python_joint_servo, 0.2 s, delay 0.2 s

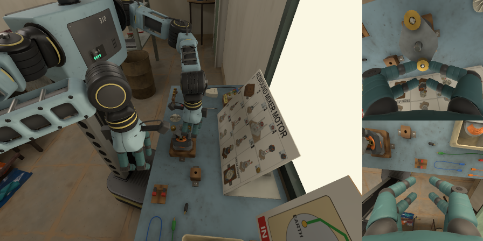R joints 74 75 -71 121 -92 95 -66, 403 -298 251, 0 0 -100, 37 -93 1, 24, tips 19 -20 131, 19 20 131, -19 21 131, -19 -20 131. L joints 74 0 -91 67 76 -83 -20, 473 -64 127, 0 0 -100, -3 100 0, 16, tips 19 16 110, 19 -16 109, -19 -14 109, -19 14 109. Torso joints 778. Base. Camera 611 -478 619, -29 65 -70, 94 34 -7
right.servo_j([1.290, 1.303, -1.242, 2.116, -1.613, 1.657, -1.147])
right.gripper.move(0.024)
right.move_thumb(0.019, -0.020, 0.131)
right.move_index(0.019, 0.020, 0.131)
right.move_middle(-0.019, 0.021, 0.131)
right.move_ring(-0.019, -0.020, 0.131)
left.servo_j([1.294, -0.005, -1.583, 1.167, 1.320, -1.455, -0.354])
left.gripper.move(0.016)
left.move_thumb(0.019, 0.016, 0.110)
left.move_index(0.019, -0.016, 0.109)
left.move_middle(-0.019, -0.014, 0.109)
left.move_ring(-0.019, 0.014, 0.109)
torso.move(0.778)
base.move(0.000, 0.000, 0.000)

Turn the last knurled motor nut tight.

right.servo_j([1.290, 1.303, -1.242, 2.116, -1.612, 1.658, -1.147])
right.move_thumb(0.019, -0.020, 0.130)
right.move_ring(-0.019, -0.021, 0.131)
left.servo_j([1.323, -0.052, -1.633, 1.139, 1.361, -1.426, -1.152])
left.gripper.move(0.012)
left.move_thumb(0.019, 0.014, 0.110)
left.move_index(0.019, -0.014, 0.110)
